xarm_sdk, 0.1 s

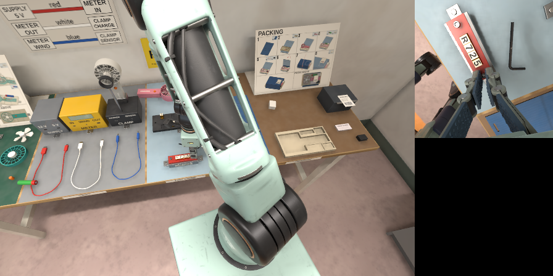R 377 22 57, 1 0 -100, 93 -37 1, 9. Base. Camera -14 110 754, 52 -19 -83, -35 -94 0
arm.set_servo_cartesian([377.1, 22.1, 57.0, 179.2, -0.2, 68.4])
arm.set_gripper_position(53)
base.move(0.0, 0.0, 0.0)

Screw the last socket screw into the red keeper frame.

arm.set_servo_cartesian([377.1, 22.1, 57.0, 179.2, -0.2, 62.9])
arm.set_gripper_position(0)
